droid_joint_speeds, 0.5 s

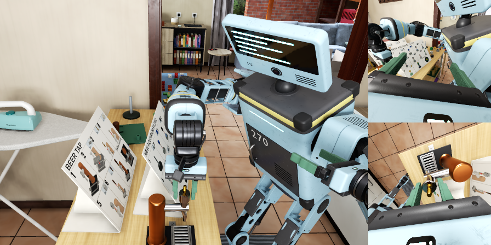R joints 126 -8 -96 59 -74 91 5, 520 90 205, 0 0 -100, 87 -50 0, 40. L joints 28 50 41 134 -33 79 -39, 258 268 376, 3 -100 -7, -98 -1 -21, 110. Torso joints 446. Base. Camera 843 631 783, -44 -76 -48, -88 48 4

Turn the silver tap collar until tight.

[-0.07, 0.00, 0.12, -0.01, -0.13, 0.08, -1.94, 0.64, 0.00, 0.00, 0.00, 0.00, 0.00, 0.00, 0.00, 0.00, 0.000, 0.000, 0.000, 0.000]
